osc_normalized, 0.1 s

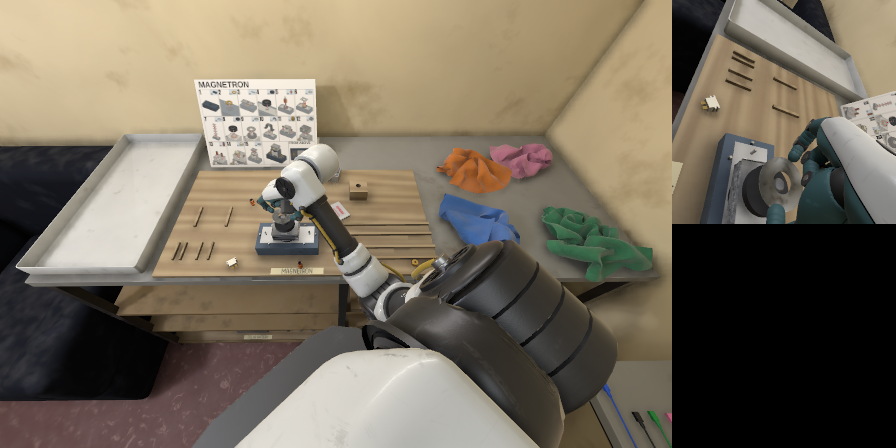R 464 -221 141, 1 0 -100, 88 47 1, 30, tips 16 16 108, 16 76 108, 6 45 62, -10 43 56, -22 42 51. Base. Head -41 53. Camera 48 -51 677, 45 -39 -80, -65 -76 0

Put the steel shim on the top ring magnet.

[-0.002, 0.001, -0.002, 0.000, 0.001, 0.008, 0.70, 0.000, 0.000, 0.000, 0.000, 0.000, 0.000, 0.000, 0.000, 0.000, 0.000, 0.000, 0.000, 0.000, 0.000, 0.000, 0.000, 0.000, 0.000, 0.000, 0.000]
